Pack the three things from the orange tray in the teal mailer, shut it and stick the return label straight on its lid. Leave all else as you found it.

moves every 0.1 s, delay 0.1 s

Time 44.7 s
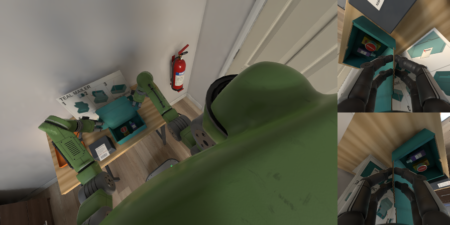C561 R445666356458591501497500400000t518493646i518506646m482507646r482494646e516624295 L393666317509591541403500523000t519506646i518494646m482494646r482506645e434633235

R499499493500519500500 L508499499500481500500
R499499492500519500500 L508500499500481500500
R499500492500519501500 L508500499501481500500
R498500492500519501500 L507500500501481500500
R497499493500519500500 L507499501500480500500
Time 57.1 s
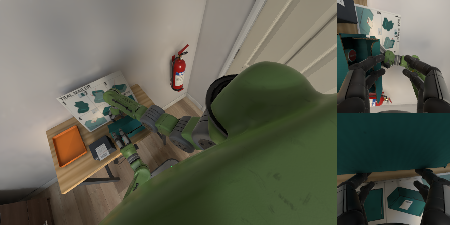C561 R411691348481598504420487441096t518444647i518556646m482556647r482444647e485616303 L431660300441493580504400495042t519530646i518471646m482472646r482530646e446640180

L495514509500500499500
Ri500501501 L494509510494500496500i500498500
L493505510489499492500i500501500
L493500510484499488500
L493498509479500484500m500496501
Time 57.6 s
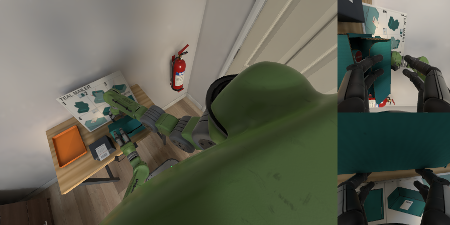C561 R411691347481598503420487441096t519444647i518556647m482556647r482444647e486616303 L428666304440501580499400501045t519530646i518469646m482469646r482530646e449642182

L493496510476500482500
Ri500500499 L493496511475500482500m500496502
L494496511475500482500
L494498511475501481500
L495500511474501481500
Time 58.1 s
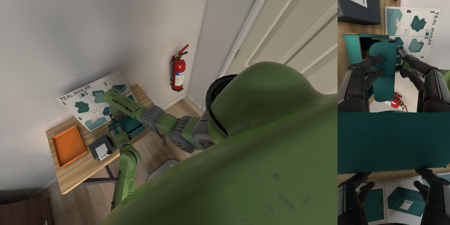C561 R411691348481598503420487441096t519444647i518556647m482556647r482444647e485616303 L424666309448550569470413540044t519530646i518470646m482469647r482530646e455640189

L495500510476500482500
L498500507484500488500m500498501
hold
Lm500501500
L500500499m500502500
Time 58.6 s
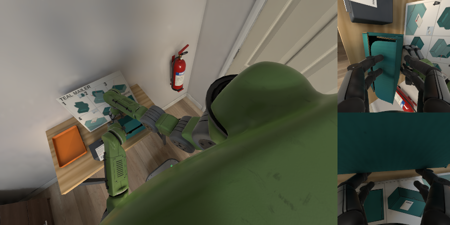C561 R411692347481598503420487441096t519444647i518556646m482556647r482444647e486616302 L423667312464580549453439564044t519530646i518470646m482466647r482530646e456639208

L500500499m500503500
Rt499500500 Lm500503500
Lm500504499
Lm500505499
L497506502496501498500
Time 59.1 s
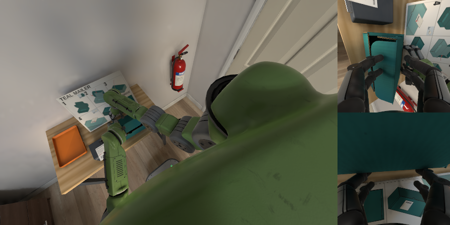C561 R411692347481598503420487441096t518444647i518556646m482556647r482444647e486616302 L423667312465580549453440564044t519530646i518470646m482467647r482530646e456639208

L494514504491502494500m500505500
L494519505489502492500
Rt501499500 L496522503489501493500
Ri500500501 L499521501490500494500
L500519499493500495500
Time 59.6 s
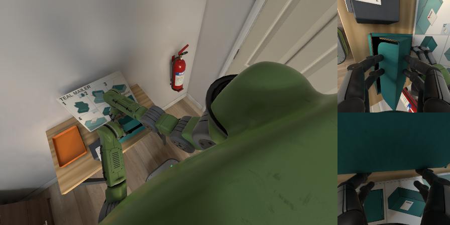C561 R411692347481598503420487441096t518444647i518556646m482556647r482444647e486616302 L422674313474589538449454573044t519530646i518470646m482471646r482530646e454639217

Ri500499501 L501517497495500497500
L502516497496500498500t500501500i500499500m500501499r500501500
Ri500499500 L502511496495500498500t500508501i500494500m500496500r500508501
L502505496494500496500t500512500i500490499m500492499r500512500
L502503495493499495500t500512500i500491499m500492499r500511500
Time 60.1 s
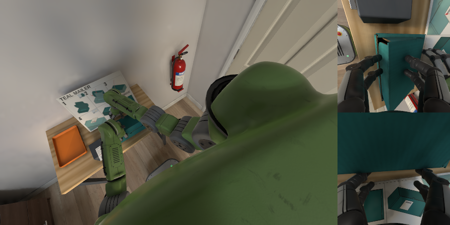C561 R411691347481598503420487441096t519444647i518556647m482556647r482444647e486616303 L422681312480594529447465577052t519533646i518465647m482466647r482534646e453639220

L504505494494499496500t500508500i500495500r500508500
Rt500501500 L505508493496500498500i500499500m500498500
Ri500499499 L506511492t500499500i500503500m500504500r500498500
L505512493t500491499i500510499m500511499r500487499
R501499499 L504512495
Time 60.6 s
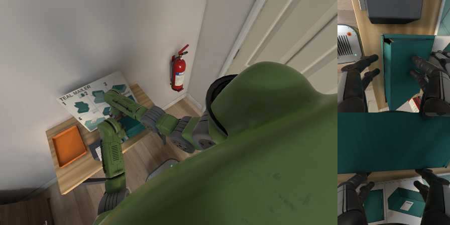C561 R411692347481598503420487441095t519444647i518556647m482556647r482444647e486616302 L424684309485596522445473579073t519547647i518458646m482460646r482547646e453638221

Ri500501500 L504512495t500491499i500509499m500507499r500486499
L503511496t500492500i500507500m500505500r500486500
L502509497t500500501i500495501m500494501r500498501
Lt500505501i500490501m500489501r500504501
Lr500507501
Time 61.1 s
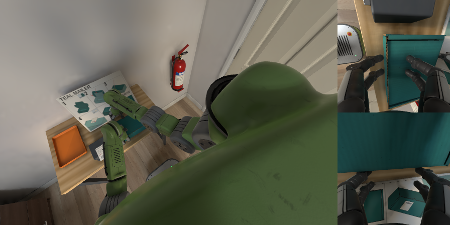C561 R411692347481598503420487441095t519444647i518556646m482556647r482444647e486616302 L425689308485596522445473579050t519535646i518469646m482469646r482535646e453639219

Lr500507501
Rt500501500i500498500m500499500 L500502499t500499500i500501500m500501500r500502501
R500489501500501500500t500507500i500493500m500493500r500506500 L502495494t500492500i500508500m500508500r500494501
R501475501t500512500i500487500m500488500r500511500 L504485487t500488500i500512500m500512500r500488501
R503469501500496500500i500487500m500488500r500511500 L504480481502499503500t500488500i500512500m500512500r500488500
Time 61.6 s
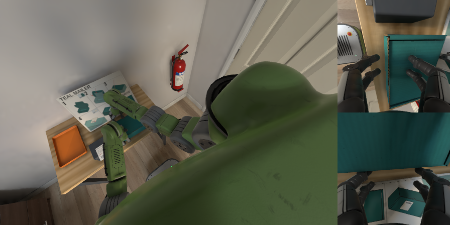C561 R411690347481598503420487442091t519446647i518554646m482554647r482445647e486616302 L425689306485596522445474579060t519538647i518462646m482462646r482538647e453639218

R506474500500489499500t500506500i500487500m500488500r500511500 L503482476506498506500t500488500i500512500m500512500r500488500
R508481501501480498500t500503500i500488500m500488500r500511500 L500490472511497510500
R507486502501472497500t500504500i500495500m500490500r500511500 L496497470514496514500t500492498i500511497m500511497r500487497
R507490503501468496500t500506500i500495500m500495500r500505500 L493502469516496516500t500498500i500502500m500502500r500497500
R507492503501467496500m500497500r500504500 L492503470516496516500t500497499i500504499m500504499r500496499
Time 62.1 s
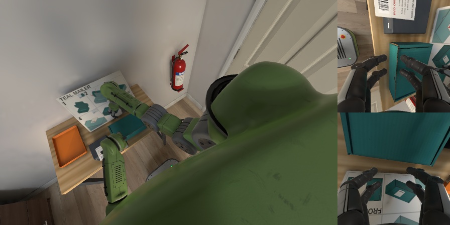C561 R414679348483599500437489423062t519458647i518536646m482536647r482463647e487613303 L425682295472590534447456573026t519521646i518479646m482478646r482521646e457639199

R508493502501467496500t500505500 L491504471517496516500t500489497i500514496m500515496r500486495
R509493502502467496500t500505500 L490504471517496516500t500499501i500501501m500501501r500501501
R510493502502467496500t500503500i500495500m500495500r500505499 L489504471517496516500t500503502i500497502m500497502
R509492502501467496500t500501500i500499500m500499500r500501500 L488504472517496517500r500508503
R509492502501466496500t500501500i500501500 L487506473517496517500
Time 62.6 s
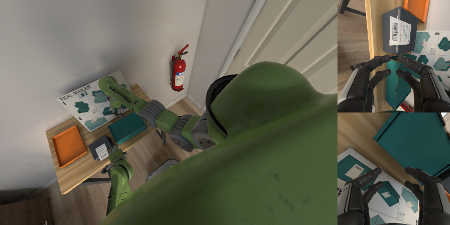C561 R418675350492600495491494401051t519466647i518532646m482533647r482467647e485610306 L419683280447566553459425552016t519517646i518484646m482484646r482516646e458634171

R509492503501466496500i500502500 L485507475517496517500
R509493503501467496500m500501500 L484507476517496516500
R509492502502468496500 L485506477517497516500
R507494501501477498500 L490505483513498512500
R504497500500489499500 L497502492
